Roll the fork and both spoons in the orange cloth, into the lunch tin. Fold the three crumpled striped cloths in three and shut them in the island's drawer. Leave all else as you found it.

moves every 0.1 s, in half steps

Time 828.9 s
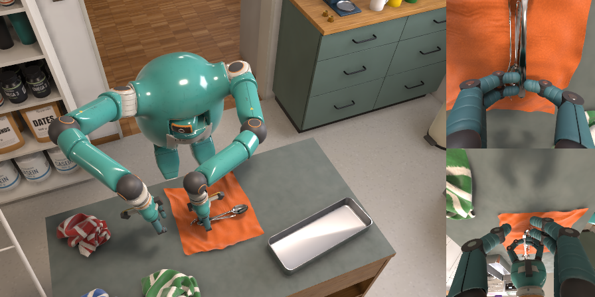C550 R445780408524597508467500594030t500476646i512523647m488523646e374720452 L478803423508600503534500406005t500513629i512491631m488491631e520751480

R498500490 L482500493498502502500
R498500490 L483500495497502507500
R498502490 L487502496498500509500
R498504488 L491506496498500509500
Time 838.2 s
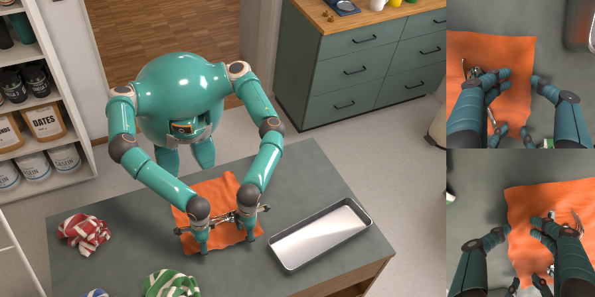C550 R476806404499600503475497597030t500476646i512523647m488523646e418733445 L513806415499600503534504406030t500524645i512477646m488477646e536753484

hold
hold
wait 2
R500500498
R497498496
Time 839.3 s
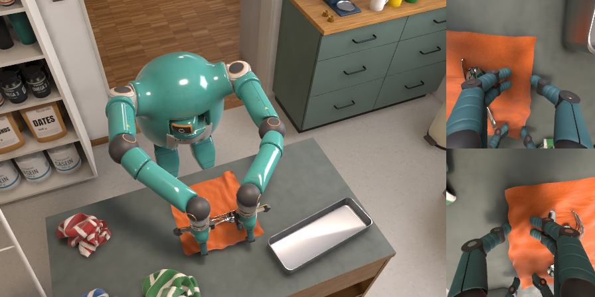C550 R476806403499600503475497597030t500476646i512523647m488523646e418733445 L513806415499600503534503406030t500524645i512477646m488477646e536753484

R500504500 L500506500
R500506502 L500508500
R500506502 L500506500
R500504500
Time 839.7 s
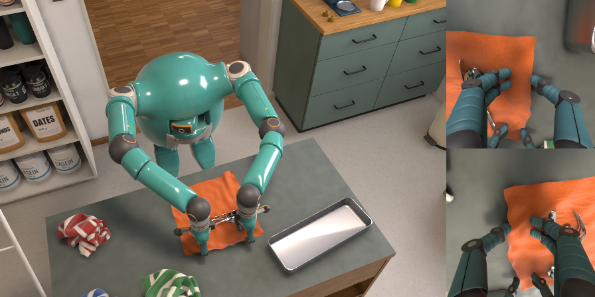C550 R476807404499600503475497597030t500476646i512523647m488523646e418733445 L513808415499600503534503406030t500524645i512477646m488477646e536754484

R500502500
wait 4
R500500502
hold
hold
hold
R500502500 L500502500
hold
R500504500 L500504500
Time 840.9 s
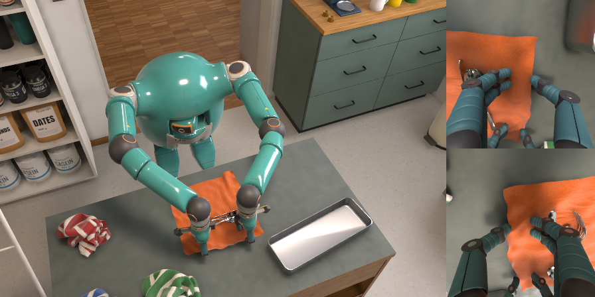C550 R476807404499600502475497597030t500476646i512523647m488523646e418733445 L513808415499600503534503406030t500524645i512477646m488477646e537754484

L500504500
L500506500
hold
L500506500
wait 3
Rt500505500i500495500m500495500 Lt500496500i500504500m500504500
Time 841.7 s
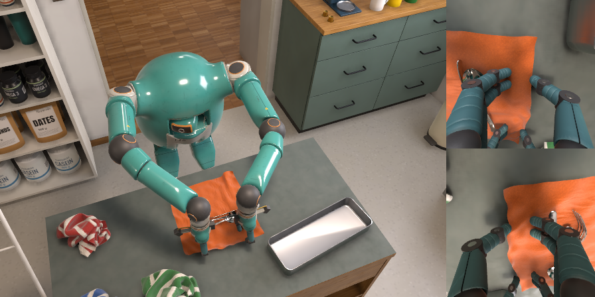C550 R477807404499600502475498597030t500476645i512523647m488523646e418733445 L513808415499600503534503406030t500524645i512477646m488477646e537754484

R500504502
Ri500495500m500495500 L500504502i500504500
R500506502502500502500t500506500i500495500m500495500 Lt500496500i500504500m500504500
Ri500495500m500495500 Lt500495500i500504500m500504500
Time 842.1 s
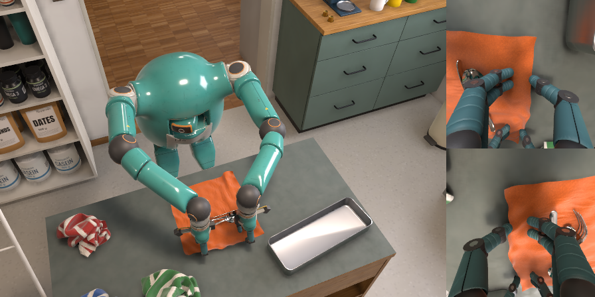C550 R477807403499600502475498597023t500478646i512518647m488518647e418733445 L513808415499600502534502406025t500523646i512481646m488481646e537754484

Rt500507499i500495500m500495500 L500506502i500504500m500504500
R499506504t500508499i500495500m500495500 Lt500494499i500504500m500504500
R499504504i500495500m500495500 Lt500494499i500504500m500504500
Rt500507499i500494500m500494500 Lt500494499i500504500m500504500
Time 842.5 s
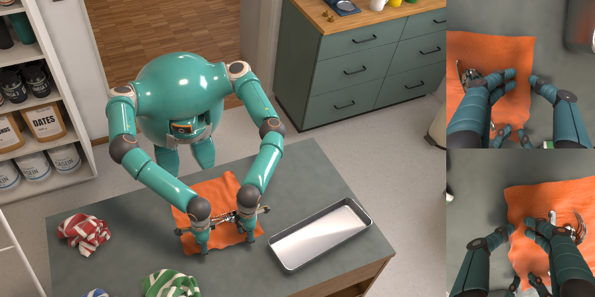C550 R477807404499600502475498597013t500483646i512512647m488513647e418733445 L513808415499600502534502406019t500521646i512486646m488486646e537754484

Rt500506500i500494500m500494500 L499504504i500504500m500504500
R500504500t500506500i500494500m500494500 Lt500494499i500504500m500504500
Rt500506499i500494499m500493499 L500504502t500494500i500505500m500504500
Rt500507499i500493499m500492499 L500506500i500505500m500504500
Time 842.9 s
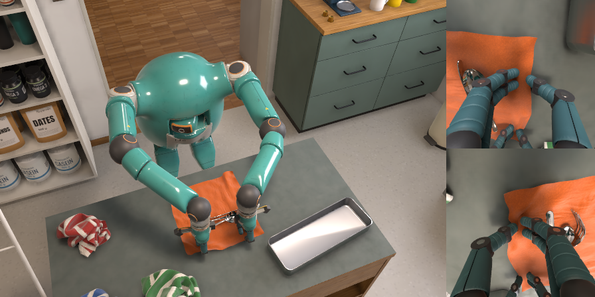C550 R477807404499600502475497597004t500487646i512507647m488509648e418733445 L513808415499600502534503406009t500517646i512490646m488490646e537754484

Rt500507499i500494499m500492498 Lt500495500i500505500m500504500
Rt500507499i500495500m500497499 Lt500494499i500505500m500504500
R500506500t500510495i500494497m500490495 Lt500493499i500505500m500504500
Rt500518490i500487493m500483492 L498506502i500505500m500505500
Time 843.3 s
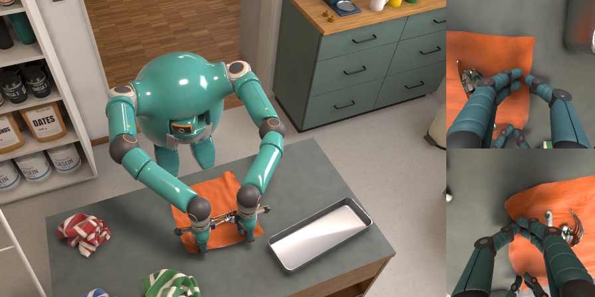C550 R477807404499600503475497597000t500491646i512503647m488507648e418733445 L513808415499600502534502406002t500514646i512496647m488495646e537754484

Rt500525486i500481490m500477489 Lt500493499i500504500m500505500
Rt500524486i500482490m500478489 Lt500493499
Rt500516490m500485492
Ri500486492 Lt500493499
Lt500493499
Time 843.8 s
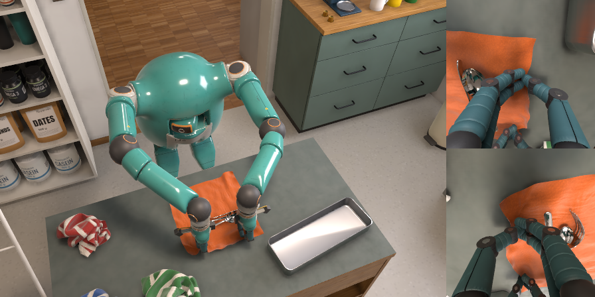C550 R477808404499600503475497597000t500499642i512498645m488499645e418734445 L513808415499600502534502406000t500509647i512499647m488499647e537754484

Lt500493499
Lt500492499
Lt500489495i500507497m500507497
Lt500481489i500514493m500514493
L498506502t500474484i500519489m500519489
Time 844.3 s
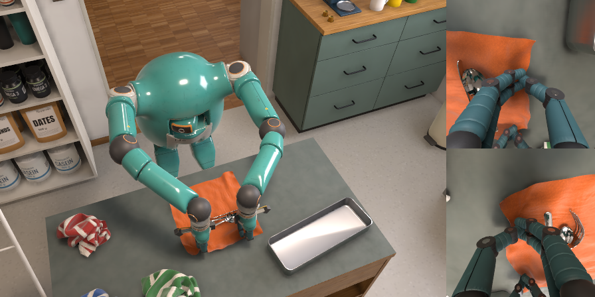C550 R477808404499600503475497597000t500499642i512498645m488499645e418734445 L513808415499600503534503406000t500504645i512501646m488500646e537754484

Lt500477486
L500502500
L500504500m500517491
hold
hold
hold
L500506500
hold
hold
hold
hold
L500504500
hold
hold
hold
hold
hold
L500506500
hold
hold
hold
L500504500
hold
hold
hold
hold
hold
hold
hold
R500504498
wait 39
R500498500 L500500500
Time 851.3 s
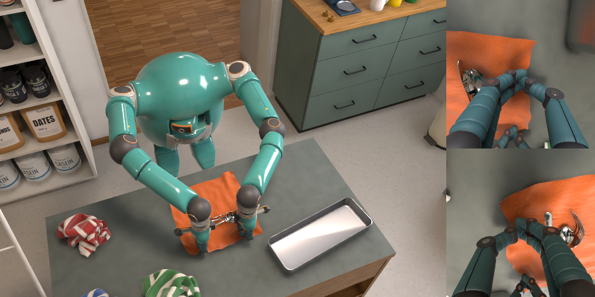C550 R477808404499600503475497597000t500499642i512498645m488499645e418734445 L513808415499600503534503406000t500503645i512502645m488501646e537754484

R500492500 L500494500
R500488500 L500488502
R500486502 L500484502
R498484502 L500486502
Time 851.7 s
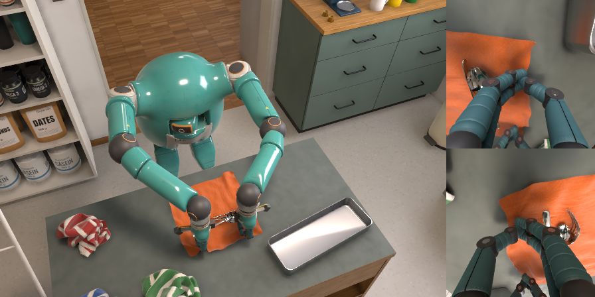C550 R476805404499600503475497597000t500499642i512498645m488499645e418733445 L513806415499600503534503406000t500503644i512502646m488501646e537753484

R498484502 L500486500
R500486502 L498486500
R500488502 L498486500t500502501i500494501m500495501
hold
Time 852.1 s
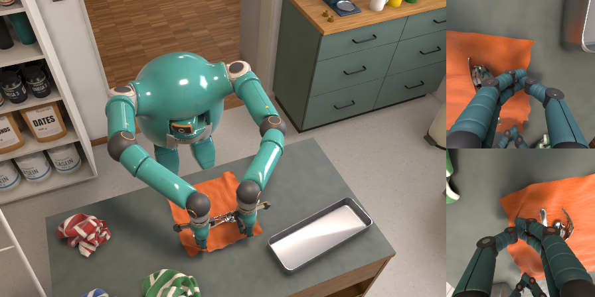C550 R476802404499600503475497597000t500499642i512498645m488499645e417731446 L513803416499600503534503406000t500504645i512499646m488498647e537751484

Rt500505498i500497498m500496498
Rt500501499i500500499m500500499 Lm500498500
Rt500498501i500503501m500503501 Lt500499499i500500499m500501499
Rt500495501i500504501m500503501 Lt500500499i500499500m500500499
Rt500496501i500502501 Lt500501500
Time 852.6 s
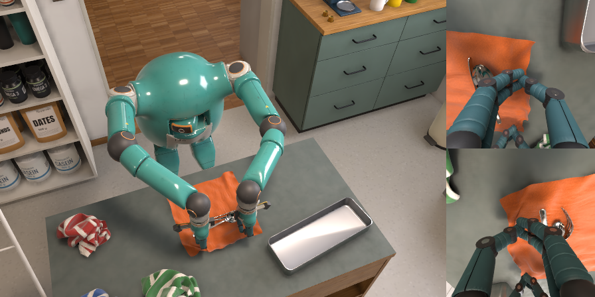C550 R476802404499600503475497597000t500497643i512502646m488502646e417731446 L513803416499600503534503406000t500504645i512498646m488497646e537751484

Ri500502500 Lt500500499
Lt500499499m500501500
Rt500497501 L498500500
Rt500496501i500503501m500502500
Rm500503500
Rm500503501
R506500499t500494502i500505502m500505502 L504500501t500502500i500497500m500498500
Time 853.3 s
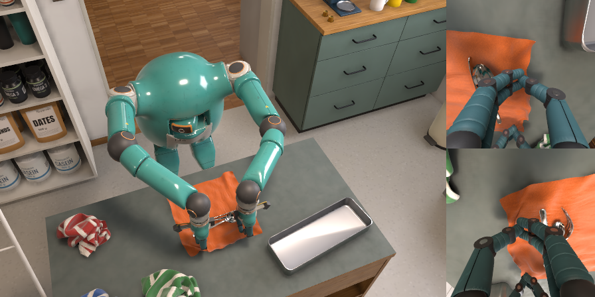C550 R476802404499600503475497597000t500496642i512502645m488502645e417731446 L513803416499600503534503406000t500504644i512498646m488497646e537752484

R517500495498498500500t500487502i500513502m500513502 L509502504t500510501i500489501m500490501
R525500493498496498500t500479502i500522502m500521502 L512502508t500519501i500480501m500482501
R525500493498496498500t500481502i500520501m500520501 L514502508498500500500t500520501i500480501m500481501
R521502494500496500500t500488501i500513500m500513500 L511500506t500513500
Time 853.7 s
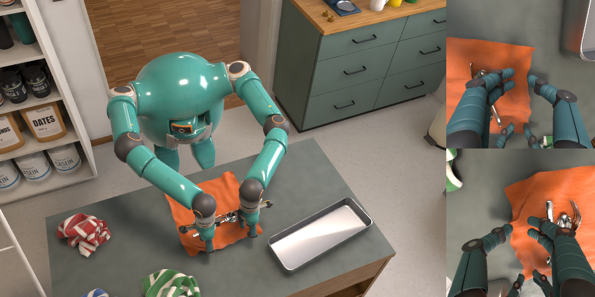C550 R481802403499600502472498596028t500476645i512522647m488522648e422733446 L515803417499600502534502406025t500522645i512480646m488481647e540752486

R519502492500496500500t500496501 L509502504
R517502493498496498500m500501499 L509502504498500498500t500501500i500498500
R513502495498494498500i500500499 L507502505
R510502498t500501500i500499500 L505504503
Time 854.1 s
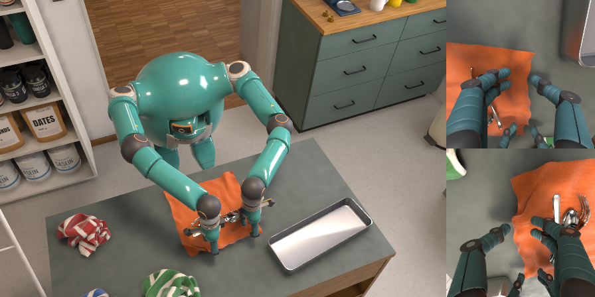C550 R485803402500600501469499595033t500474645i512524647m488524647e426735447 L517804418500600501534501406032t500525645i512476647m488476647e543752487

R508504498498496500500 L504504501500502500500t500499500i500501500
R506504497 L502504502
R502506498t500501500i500499500m500499500 L500506502498500500500
R500512500500498498500 L500510500
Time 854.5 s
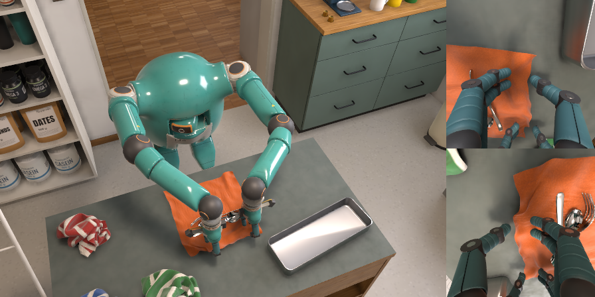C550 R486804402500600500467500594031t500475645i512524647m488524647e428736447 L517805418500600500534500406031t500524645i512477647m488476647e544753487

R500518502 L500514500
R500516500500500500500 L500514500
L500508500
hold
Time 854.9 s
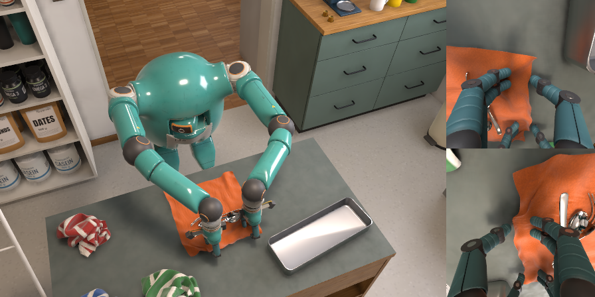C550 R486807402500600500467500594031t500476645i512524647m488523646e427737447 L517807418500600500534500406031t500524645i512477647m488476647e545754488

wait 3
R500502500 L500502500
R500504500 L500504500
R500506500 L500506500
R500506500 L500506500
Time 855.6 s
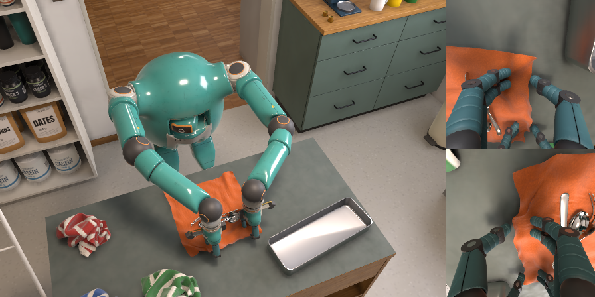C550 R486807402500600500467500594031t500476645i512524647m488523646e427738447 L517808418500600500534500406031t500524645i512477647m488476647e545754488

R500506500 L500506500
R500506500 L500506500m500501499
Lm500501500
L500506500
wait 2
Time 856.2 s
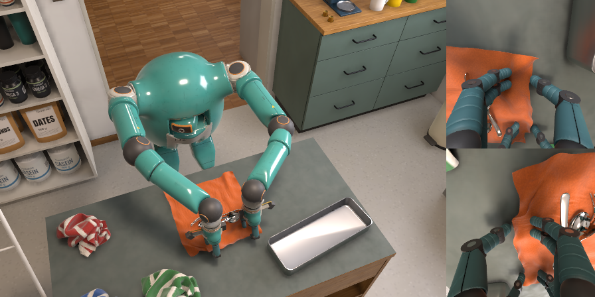C550 R486808402500600500467500594030t500476645i512523647m488523646e428738447 L517808418500600500534500406030t500524645i512478646m488477646e545755488

Rt500504500i500496500m500496500 Lt500497500i500503500m500504500
Rt500505500i500495500m500495500 Lt500496500i500504500
Lm500504500
Rt500505500i500494500m500495500 Lt500496500i500504500m500505500
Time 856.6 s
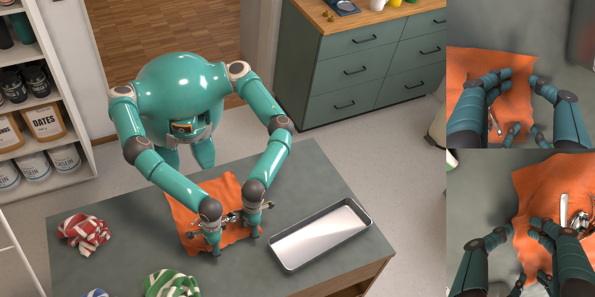C550 R486808402500600500467500594023t500480645i512522647m488519646e428738447 L517808419500600500534500406024t500521645i512479646m488479646e545755488

Rt500505500m500495500 L501506496t500496500i500505500
Rt500505500i500499500m500495500 Lm500505500
Rt500505500m500495500 L501508496t500496501i500505500m500501500
Rt500505500m500495500 Lt500496501i500505500
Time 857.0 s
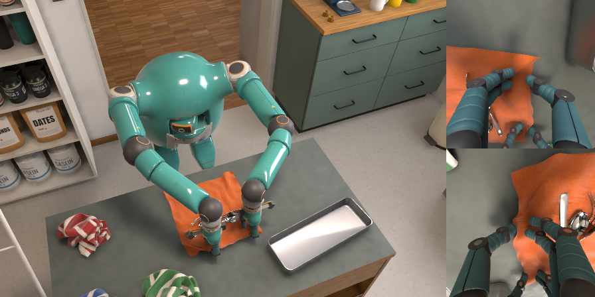C550 R486807402500600500467500594015t500486645i512522647m488513647e428738447 L517808419499600500533501406019t500516646i512482647m488479647e545755488

Rt500505500m500495500 L501506496t500496500i500505500
Rt500505500m500495500 Lt500494500i500501500
Rt500505500m500495500 Lt500494500
Rt500505500m500494500 Lt500495500
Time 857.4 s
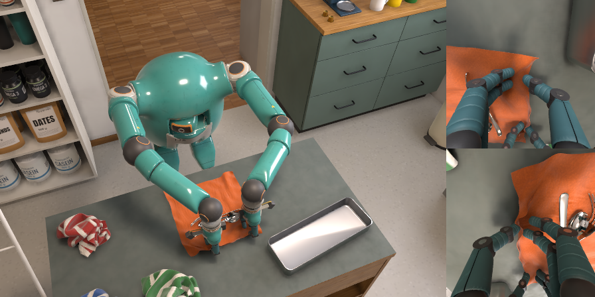C550 R486807402500600500467500594007t500492645i512521647m488510647e428738447 L517808418500600500534500406014t500511646i512482647m488480647e545755487

Rt500505500m500499500 Lt500494500
Rt500505500 Lt500493499
Rt500505500 Lt500497499i500503499m500502500
Rt500502498i500497499m500494498 Lt500494497i500506498m500505499
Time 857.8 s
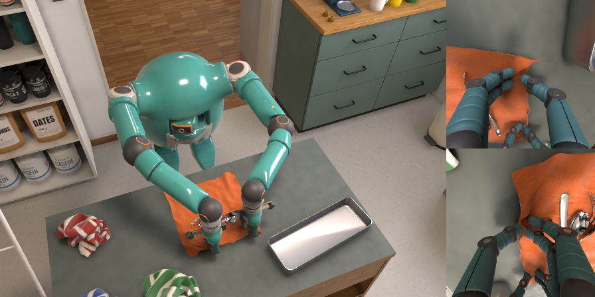C550 R486807402500600500467500594003t500496646i512521647m488511647e427738447 L517808418500600500534500406010t500508646i512482647m488481647e545754488

R500506498t500505497i500494498m500491497 Lt500492496i500508498m500507498
Rt500506496i500492498m500489497 Lt500492496i500508498m500506498
hold
L502506498t500497499
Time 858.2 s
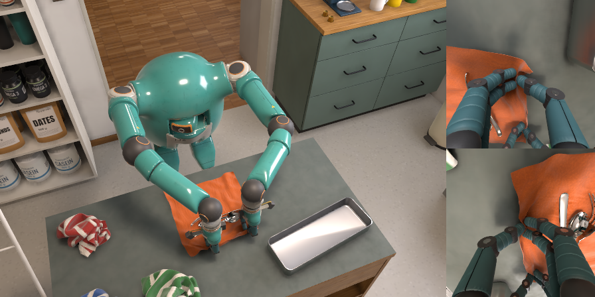C550 R486807402500600500467500594000t500498644i512514645m488509647e427738447 L517808418500600500534500406000t500502643i512485646m488486645e545755488

Ri500499500 L502508498
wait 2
Lm500502500
R501508496
hold
Li500506498
R499506496 Lm500502499
hold
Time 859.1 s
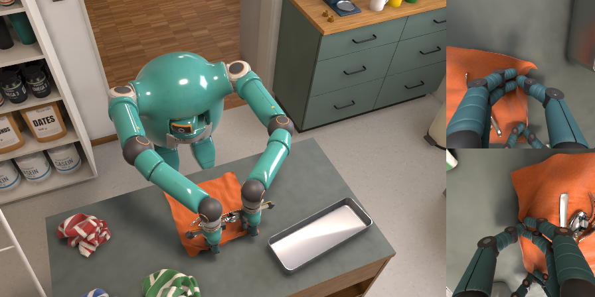C550 R486807402500600500467500594000t500498644i512513645m488509647e427738447 L517808418500600500534500406000t500501643i512486646m488486645e545755488

Lt500498499
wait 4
Rt500510495i500495498m500487495 Lt500493496i500510497m500506498
Rt500517490i500490495m500482491 Lt500486491i500515494m500512495
Rt500518489i500488495m500480490 Lt500484490i500517493m500514494
hold
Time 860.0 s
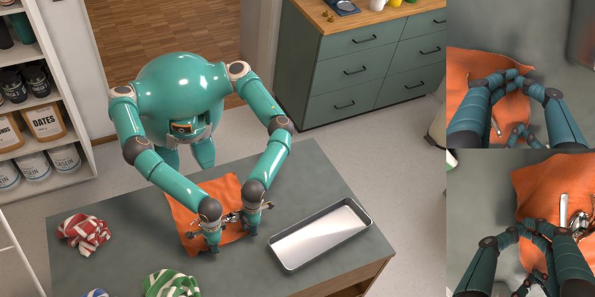C550 R486808402500600500467500594000t500501643i512511644m488508647e427738447 L517809418500600500534500406000t500498641i512489645m488489645e545755488

R500504498 Lt500487492i500515494
hold
hold
hold
hold
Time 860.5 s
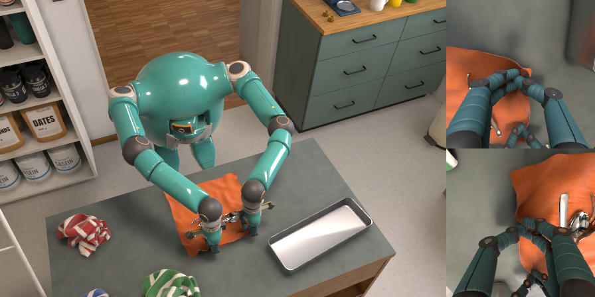C550 R486808402500600500467500594000t500501643i512510644m488508647e427738447 L517809418500600500534500406000t500497641i512490645m488489645e545755488

R500500498 L500500500
R500496500 L500496502
R498492502 L500492502
R499490506 L499490504t500488493m500512495
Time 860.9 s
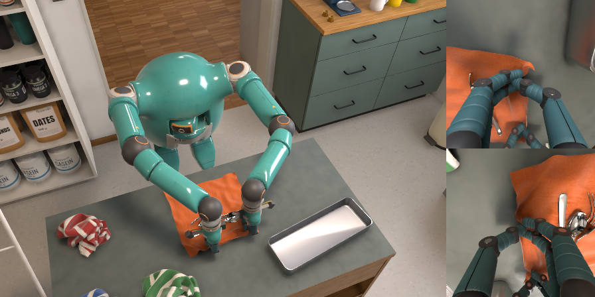C550 R485806402500600500467500594000t500501643i512510644m488508647e427737447 L517807419500600500534500406000t500493638i512496643m488494642e545754488

R499488506 L497490505
R499488504 L499490504t500491495i500509496m500508497
R499490504 L498490502
L498494500500500498500
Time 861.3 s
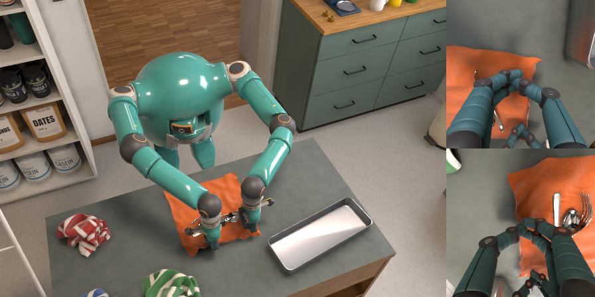C550 R485804403500600500467500594000t500501643i512510644m488508647e426735447 L517805419500600500534500406000t500492639i512496643m488494643e546753488

L500498500t500492494i500510496m500509496
hold
R500498500 L500498500t500494496i500509497m500508497
R500492502 L498488498t500507501i500498500m500498500
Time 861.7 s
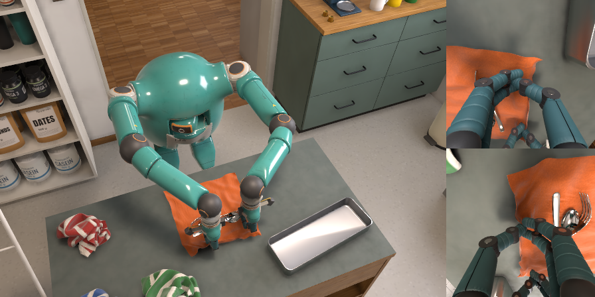C550 R485804403500600500467500594000t500501643i512510644m488508647e425735447 L517805419501600500534500406000t500493639i512496643m488494643e546753488

R499488504 L495480497t500527505i500482503m500483503
R497488507 L495478497t500534506i500476504m500475504
R497486507 L493480497i500474504m500475504
R498486509 L493480495t500521502i500484502m500486502
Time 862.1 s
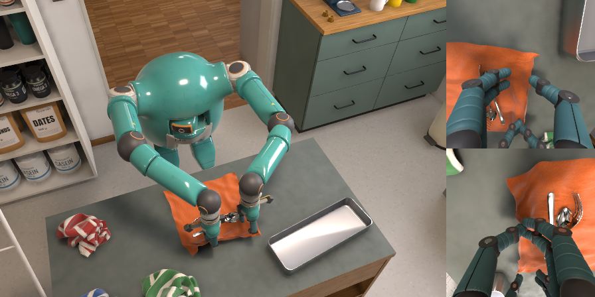C550 R485801405500600500467500594000t500501643i512510644m488508647e424733447 L515800419501600500534500406035t500525645i512474647m488472647e544750487

R498486511 L493480495
R496486511 L493480495t500505500i500497500m500499500
R496486511 L493480495
R494486513 L491480494
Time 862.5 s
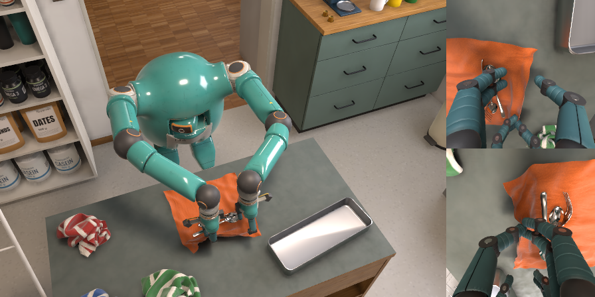C550 R484798407500600500467500594000t500501643i512510644m488508647e422730447 L514795418501600500534500406045t500532645i512469647m488470647e542748486

R494488513 L491482496i500501499
L495490497
R500498502 Lt500499501
hold
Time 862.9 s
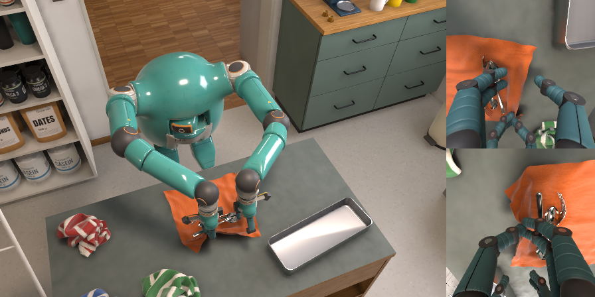C550 R483796409500600500467500594000t500501643i512510644m488508647e420728447 L513794417500600500534500406044t500531645i512470646m488470647e540747486

hold
hold
R498496509
R495492515
R493492518
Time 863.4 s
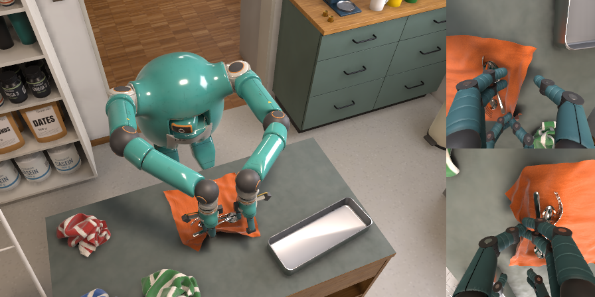C550 R483795410500600500467500594000t500501643i512510644m488508647e419726448 L513794417501600500534500406044t500531646i512470646m488470647e540747486

R493494518
R493494518
R493494518
R493496518
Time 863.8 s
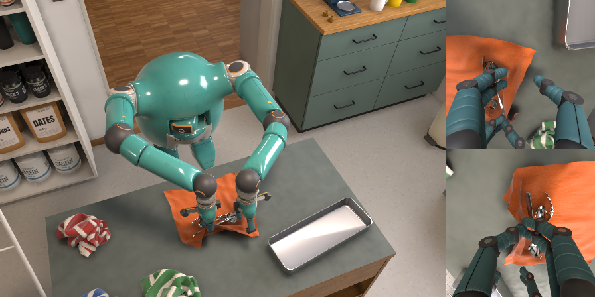C550 R481794414500600500467500594000t500501643i512510644m488508647e416723448 L513794417501600500534500406044t500531646i512470646m488470647e540747486

R493498518
R496500511
R499500504
hold
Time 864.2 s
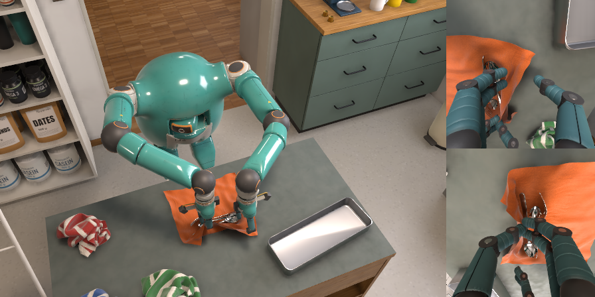C550 R480794417500600500467500594000t500501643i512510644m488508647e414722448 L513794417501600500534500406044t500531646i512470646m488470647e540747486

hold
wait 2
L492508500497514507500t500495499i500504500m500505499
L485518499494526511500t500494499m500506499
L487522498492528514500t500494500i500504501
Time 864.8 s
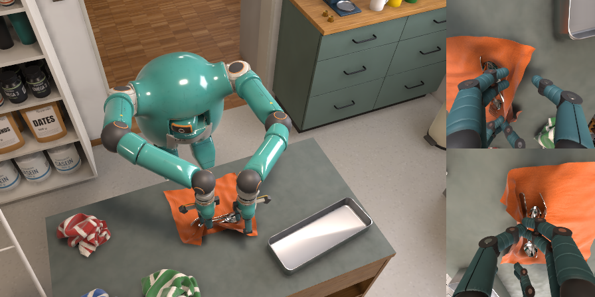C550 R480794417500600500467500594000t500501643i512510644m488508647e414722448 L511796417495600497522498402036t500527645i512473646m488474646e542748486

L487522498492528514500t500496500i500504500m500505500
L487522498492530514500t500499500i500501500m500501500
L489522498494528513500t500494498i500506498m500505499
L490524500496518509500t500499500i500503500m500502500
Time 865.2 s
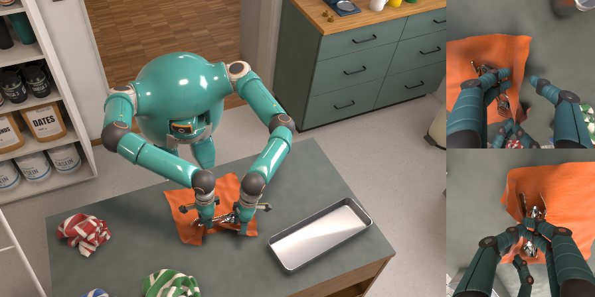C550 R480794417500600500467500594000t500501643i512510644m488508647e414722448 L508801416484599495502495400027t500522645i512477646m488478646e545753488

L492526500499508504500t500493498i500506499m500506499
L492526500t500486495i500510497m500511497
L494524499t500502501i500499501m500499501
L496516499
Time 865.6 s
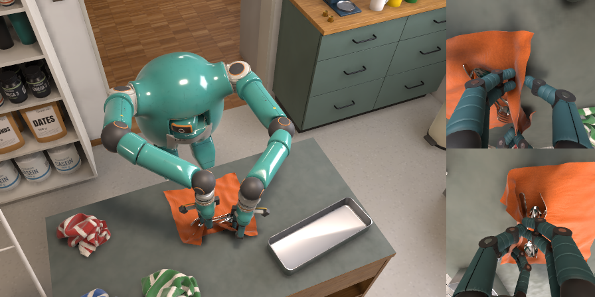C550 R480794417500600500467500594000t500501643i512510644m488508647e414722448 L507806416483598495499495400017t500516643i512482645m488483645e545756488

Li500494502
hold
hold
Lm500499500
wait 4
L500502500
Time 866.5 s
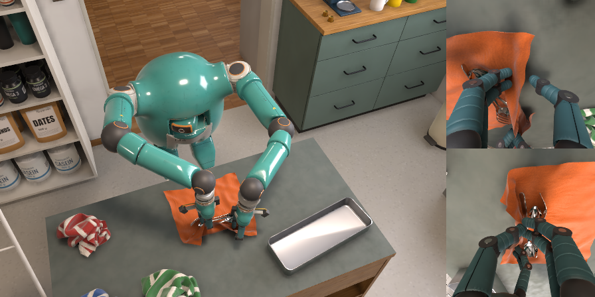C550 R480794417500600500467500594000t500501643i512510644m488508647e414722448 L506806416483598495500494400028t500523645i512478647m488478647e545757488

hold
L500502500
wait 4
Lt500495500i500505500m500506500
hold
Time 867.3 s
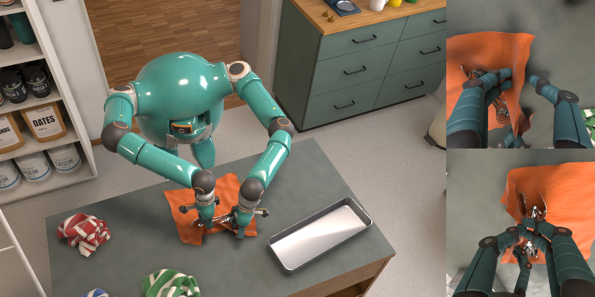C550 R480794417500600500467500594000t500501643i512510644m488508647e414722448 L506807416483598495500495400026t500522646i512479647m488479647e545757488

Lt500495500i500505500
Lt500495500i500505500m500506500
Lt500495500i500505500m500506500
Lt500495500i500505500m500506500
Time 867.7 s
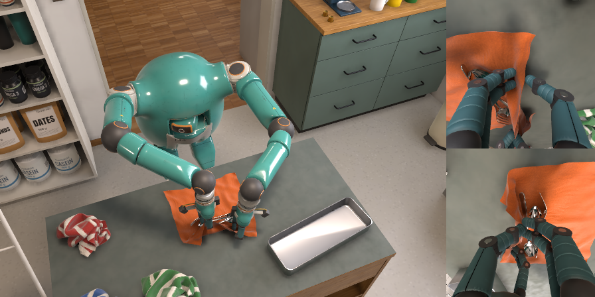C550 R480794417500600500467500594000t500501643i512510644m488508647e414722448 L506807416483598495500494400013t500516646i512485647m488486647e545757488

Lt500495500i500505500m500506500
Lt500495500i500505500m500506500
Lt500495500i500505500m500506500
Lt500495500i500505500m500506500
